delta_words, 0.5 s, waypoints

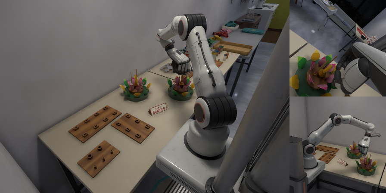R 246 529 1016, 4 100 -9, 79 -8 -61, 0, tips 25 53 154, 26 75 157, 9 62 94, -14 59 84, -31 58 76. Base. Camera 698, 0 57 82, 100 1 0

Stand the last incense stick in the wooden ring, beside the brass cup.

R right 0 open 10t500489500i498513499m500498505r500501504l500498504 B500500500
